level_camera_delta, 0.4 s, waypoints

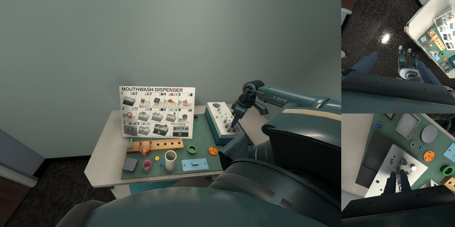R 355 455 438, 0 100 0, -69 0 -72, 13. L -436 1 54, 0 100 0, 82 0 57, 110. Base. Head -35 42. Camera 621, 0 67 74, 100 0 0

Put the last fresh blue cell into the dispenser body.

R499503500500500500487 L500500500 B500500500 E500500
